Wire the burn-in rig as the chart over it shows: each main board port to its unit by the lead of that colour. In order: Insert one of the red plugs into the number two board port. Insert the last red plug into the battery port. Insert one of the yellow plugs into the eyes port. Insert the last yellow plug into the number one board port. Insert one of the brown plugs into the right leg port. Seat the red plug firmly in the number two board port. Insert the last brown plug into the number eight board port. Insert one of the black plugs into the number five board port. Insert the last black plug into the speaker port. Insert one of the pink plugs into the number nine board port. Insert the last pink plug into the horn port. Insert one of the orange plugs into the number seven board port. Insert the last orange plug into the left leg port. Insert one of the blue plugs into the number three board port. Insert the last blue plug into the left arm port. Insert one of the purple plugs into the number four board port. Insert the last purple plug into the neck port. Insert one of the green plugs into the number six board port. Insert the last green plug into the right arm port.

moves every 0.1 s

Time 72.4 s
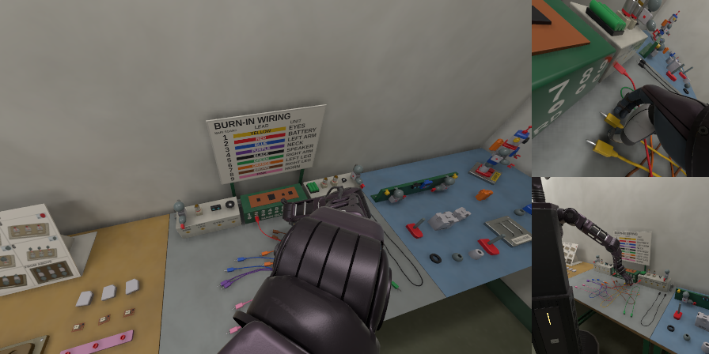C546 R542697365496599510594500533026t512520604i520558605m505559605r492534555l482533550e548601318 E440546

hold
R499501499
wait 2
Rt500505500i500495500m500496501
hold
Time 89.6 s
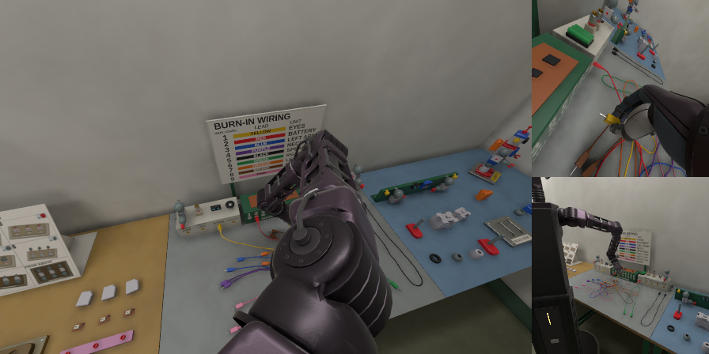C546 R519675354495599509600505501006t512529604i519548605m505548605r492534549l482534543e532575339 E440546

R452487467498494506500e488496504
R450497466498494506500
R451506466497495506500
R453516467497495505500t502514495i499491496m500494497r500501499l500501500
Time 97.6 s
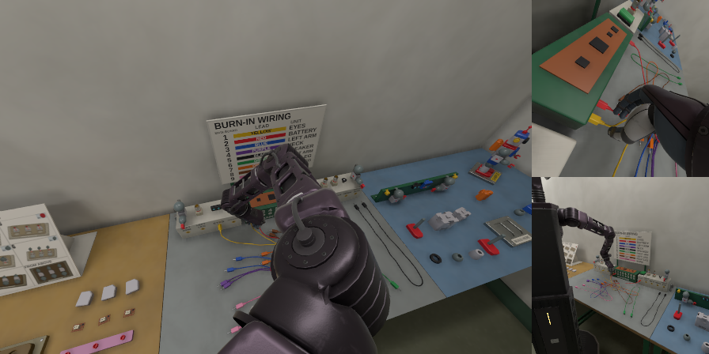C546 R486680355483598503598517509021t513523605i520556605m505558605r492533556l482533550e512583338 E440546

R512477460
R510482464
R507488474
R503494486
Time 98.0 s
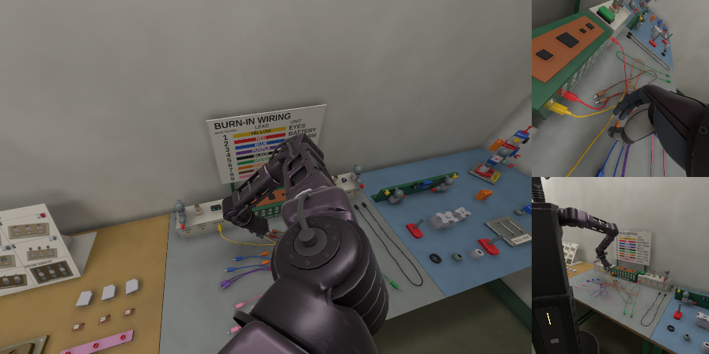C546 R490672342482598503598517509019t513523605i520555605m505555605r492533556l482533550e520578340 E440546

hold
hold
hold
B498498500
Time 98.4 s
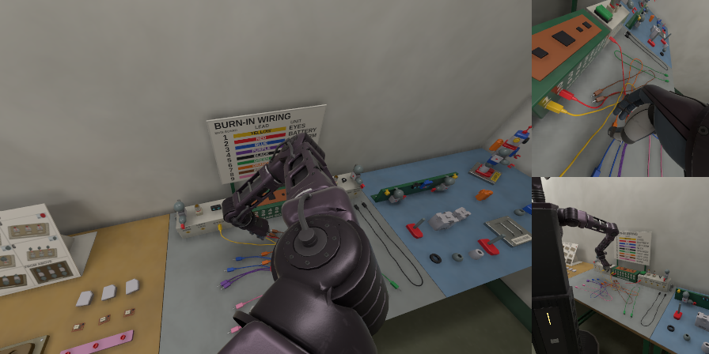C546 R490672340483598503598517509019t513523605i520555605m505555605r492533556l482533550e520578340 E440546

B491490500
B480480500
B470470500
B463463501
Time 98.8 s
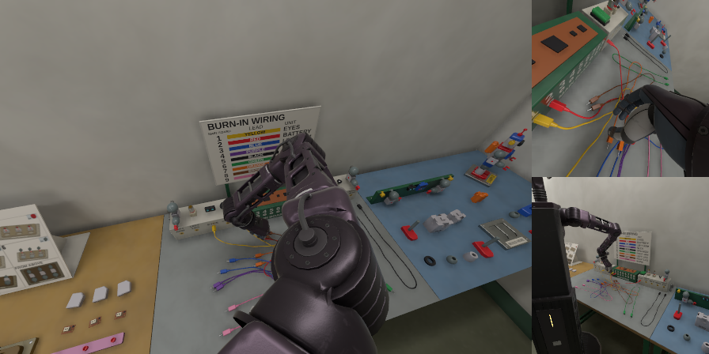C546 R492672341483599503598516509019t513523605i520555605m505555605r492533556l482533550e522578340 E440546

B458458501
B456456500
B457457500
B461461501
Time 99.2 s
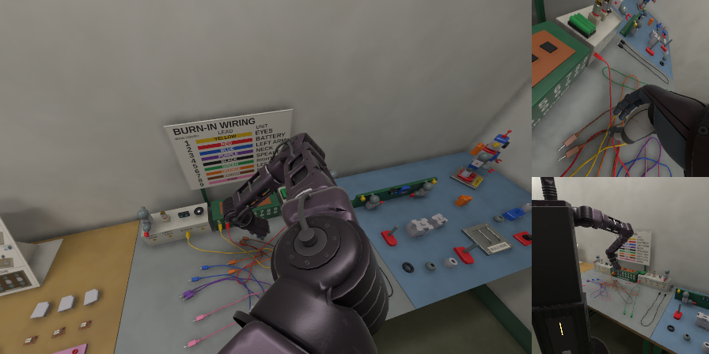C546 R490672341483598503598517509019t513523605i520555605m505555605r492533556l482533550e519578340 E440546

B468468501
B476476500
B486486500
hold
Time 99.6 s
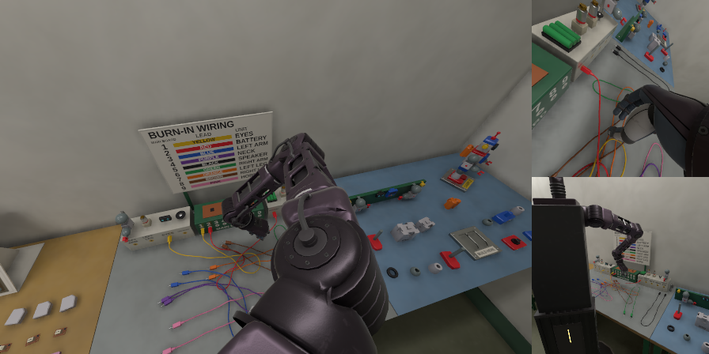C546 R489672340482598503598517509019t513523605i520555605m505555605r492533556l482533550e518578339 E440546

hold
hold
hold
hold
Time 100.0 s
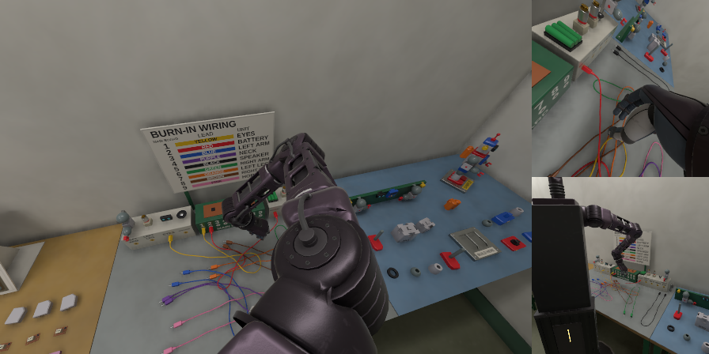C546 R490672341483598503598517509019t513523605i520555605m505555605r492533556l482533550e521578340 E440546

hold
hold
hold
R494504499501493499500
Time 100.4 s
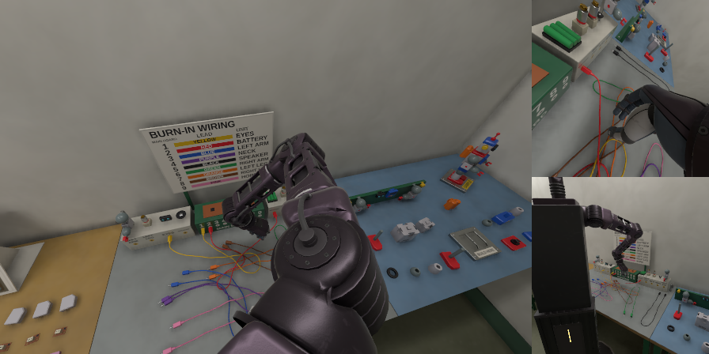C546 R490672340483598503598517509019t513523605i520555605m505555605r492533556l482533550e520578340 E440546

R490509499501484498500e482503500
R485513499502476497500
R482513499503472497500
R481511498503470497500
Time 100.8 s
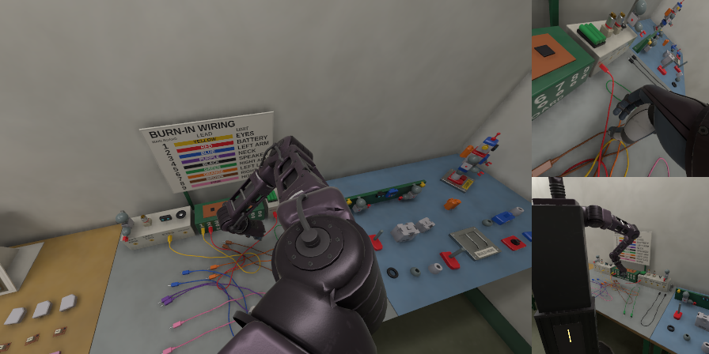C546 R485676340486599500592513536019t513523605i520555605m505555605r492533556l482533550e512580339 E440546

R481508498503470497500
R481504498504470497500
R481502497505469498500
R480499496504469499500
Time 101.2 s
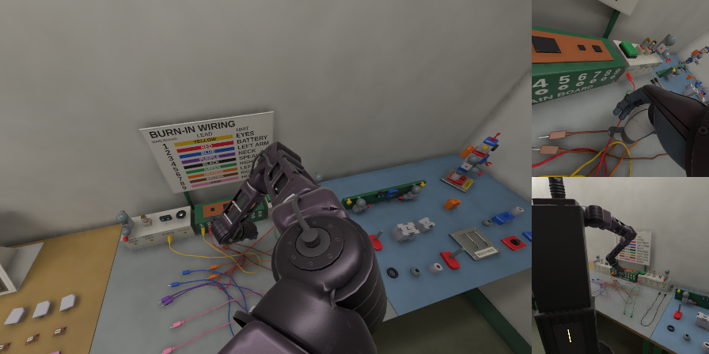C546 R479679340489599500574508567019t513523605i520555605m505555605r492533556l482533550e506583338 E440546

R481497497504470499500
R479495497504469499500e490496500
R478496498505470500500e490496500
R479503499504475500500
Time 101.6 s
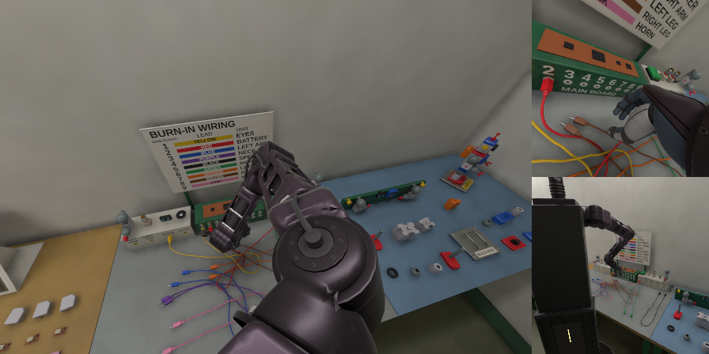C546 R470677339491600501536502593019t513523605i520555605m505555605r492533556l482533550e502582338 E440546

R483511500503482501500
R490510501502490500500e498509496
R496505500e502505498
R500500499500500500500
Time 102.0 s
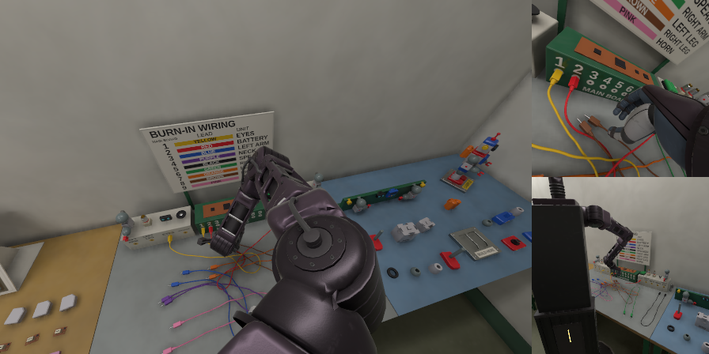C546 R466681340491600502519499598019t513523605i520555605m505555605r492533556l482533550e500585336 E440546

hold
hold
R500506503506501499500t500497500i500504500m500503500
R500514507513501498500
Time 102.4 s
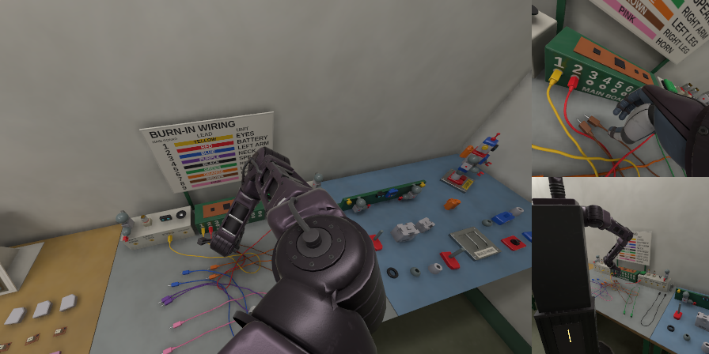C546 R465681340490599504520498598021t512523605i520556605m505556605r492533556l482533550e500585336 E440546

R500528509517501497500
R499536509517501497500
R499533506511501498500
R500522502506500500500
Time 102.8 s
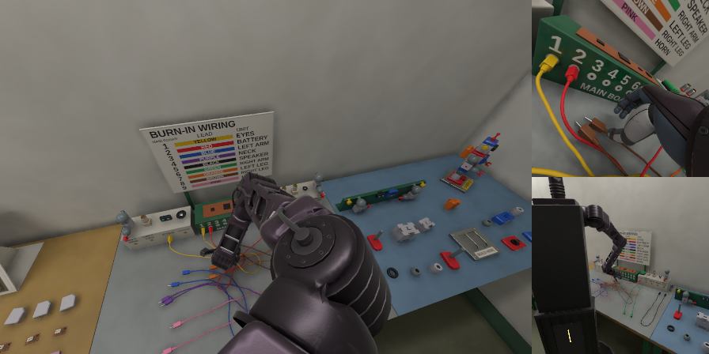C546 R466692344494597523521479595026t512520605i520559605m505558605r492533556l482533550e492598327 E440546

R501510500
R501503499
R499500496
R497500492
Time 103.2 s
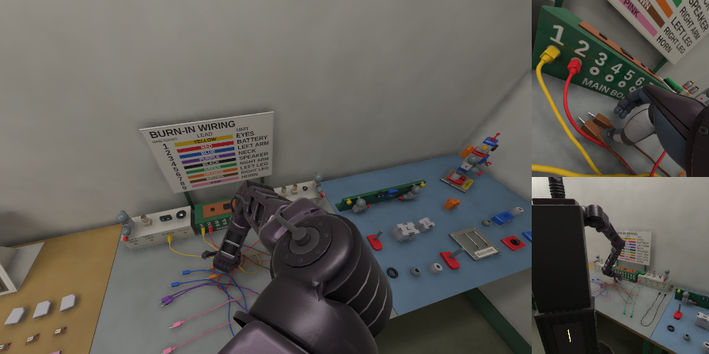C546 R466696345494596526521476595026t513521605i520559605m505558605r492533556l482533550e492601325 E440546

R495500489t500499500
R495500489
R496500489t500498500
R497500490
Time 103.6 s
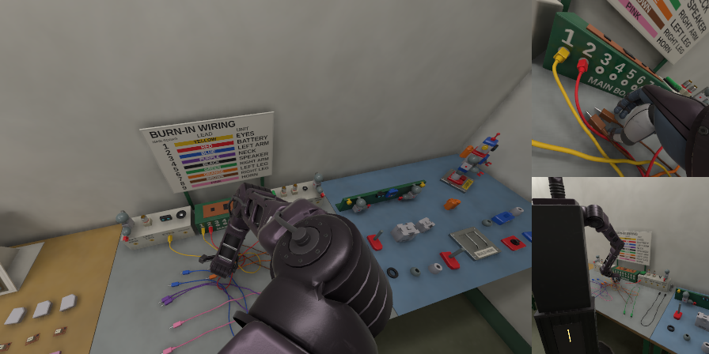C546 R464696341494596526521476595025t513521604i520559605m505558605r492533556l482533550e490602323 E440546

R498500493
R499499496
R500495499
R500489500498500500500t500498501
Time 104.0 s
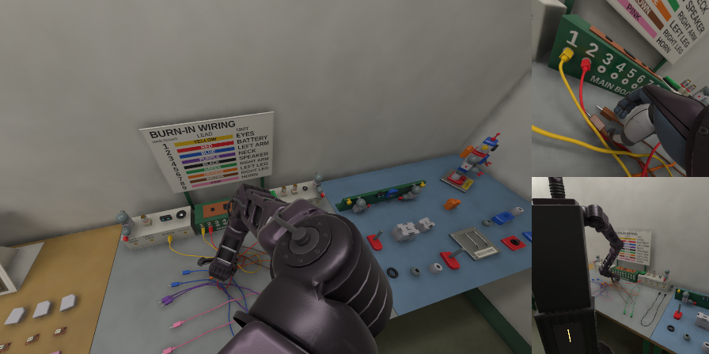C546 R464695339494596526521476595026t513520604i520559605m505558605r492533556l482533550e490602323 E440546

R502477501493500501500t500499500
R505467502488500502500t500501500
R506466503484500503500t500501500
R506472502483500503500
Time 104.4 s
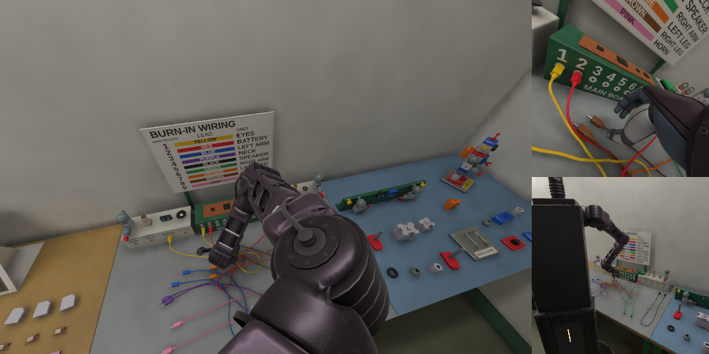C546 R465685340492599512521490597026t513520605i520559605m505558605r492533556l482533550e496591333 E440546

R504483501489500503500
R501493499495500501500
R500499499499500500500
hold
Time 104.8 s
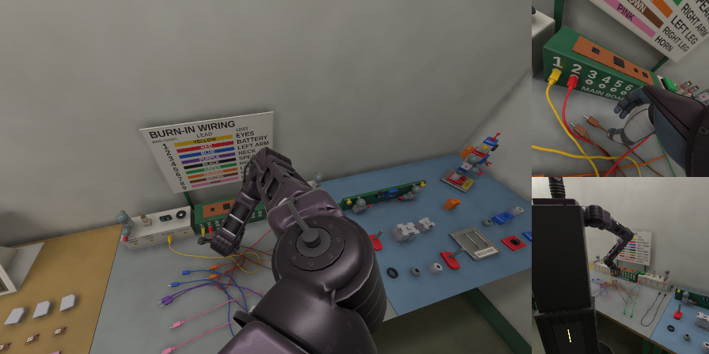C546 R466681340489599502521500598026t513520605i520559605m505558605r492533556l482533550e501585336 E440546

hold
hold
hold
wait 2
R495509503500501500500
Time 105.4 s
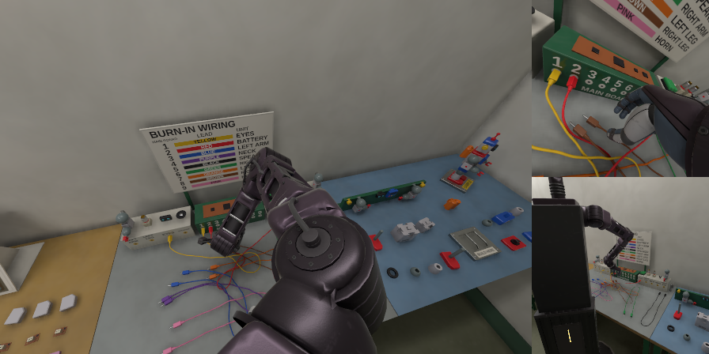C546 R466681340489599502521500598026t513520605i520559605m505558605r492533556l482533550e501585336 E440546

R490520507
R488532508500502500500
R489536506
R493531503
